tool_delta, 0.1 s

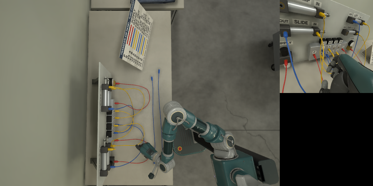R -1 1137 -296, -34 92 -19, -67 -10 73, 12, tips 17 28 107, 18 66 108, 7 43 74, -10 40 66, -22 39 59. Camera 1320, 0 100 7, 100 0 0

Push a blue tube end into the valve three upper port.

R493474520511502484501t500500500i500500500m500500499r500500500l501500499
